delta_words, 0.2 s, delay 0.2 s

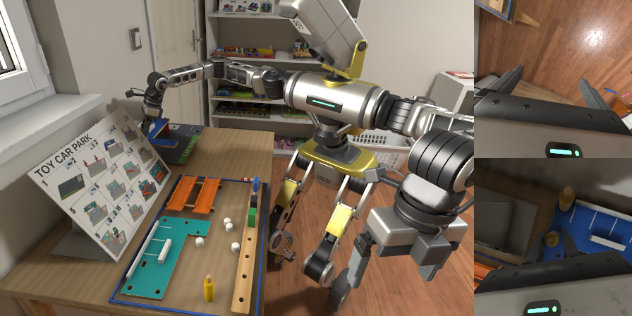R -360 486 996, -35 92 -15, -38 1 93, 33. L 244 373 278, 0 100 0, 99 0 11, 110. Base. Camera 613, 1 51 86, 100 -2 0

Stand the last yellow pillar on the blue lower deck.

R right 1 up 36 near 2 tipaway 0 L right 0 B500500500
